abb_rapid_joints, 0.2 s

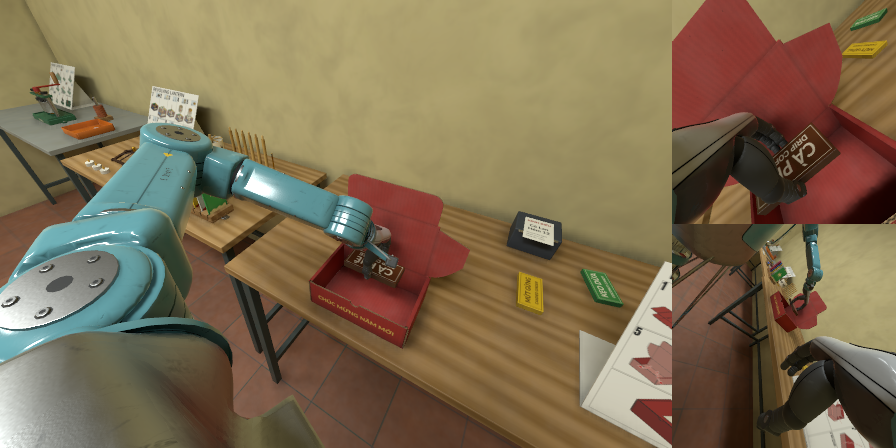R joints 38 100 -70 130 -36 17 74, 330 -292 125, 33 15 -93, 24 94 24, 70, tips 15 4 124, 21 89 126, 4 89 125. L joints 97 74 -112 122 37 -63 87, 473 364 126, 2 1 -100, -94 -34 -3, 51, tips 14 -13 124, 21 -79 125, 4 -80 125. Torso joints 307. Base. Head 51 38. Camera 122 68 595, 49 62 -61, 78 -62 0
T_ROB_R: MoveAbsJ [38.3,99.5,-69.6,130.0,-36.3,17.2,74.0], vmax, fine, tool0;
T_ROB_R: g_MoveTo 70.1;
T_ROB_R: Set_thumb [15.1,4.0,124.4];
T_ROB_R: Set_index [20.7,89.2,125.6];
T_ROB_R: Set_middle [3.8,89.0,125.3];
T_ROB_L: MoveAbsJ [96.6,73.7,-111.8,121.6,36.6,-63.2,86.6], vmax, fine, tool0;
T_ROB_L: g_MoveTo 51.2;
T_ROB_L: Set_thumb [14.5,-13.5,124.5];
T_ROB_L: Set_index [21.2,-79.4,125.3];
T_ROB_L: Set_middle [4.3,-80.0,125.2];
Set_torso [306.9];
Set_base [0.0,0.0,0.0];
Set_head [51.5,37.8];

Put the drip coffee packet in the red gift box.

T_ROB_R: MoveAbsJ [38.3,99.5,-69.6,130.0,-36.4,17.2,74.0], vmax, fine, tool0;
T_ROB_R: g_MoveTo 70.3;
T_ROB_R: Set_thumb [15.2,4.0,124.4];
T_ROB_R: Set_middle [3.8,89.1,125.3];
T_ROB_L: MoveAbsJ [92.2,72.1,-112.7,118.5,32.0,-59.9,89.8], vmax, fine, tool0;
T_ROB_L: g_MoveTo 36.3;
T_ROB_L: Set_thumb [16.3,-43.5,117.6];
T_ROB_L: Set_index [20.5,-59.5,121.3];
T_ROB_L: Set_middle [4.4,-69.2,123.0];
Set_base [0.2,-0.1,0.0];
Set_head [51.3,37.9];
